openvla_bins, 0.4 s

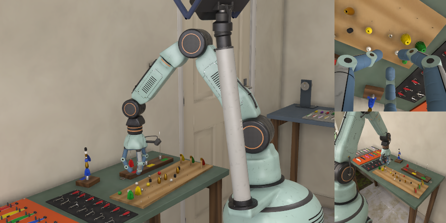R -122 229 1647, 2 98 21, -64 18 -75, 31, tips 0 -23 147, 20 12 147, -21 12 147. Base. Camera 679, -2 -98 -22

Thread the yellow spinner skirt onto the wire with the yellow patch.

134 155 106 128 128 128 56 128 128 128 128 128 128 128 128 128 128 128 128
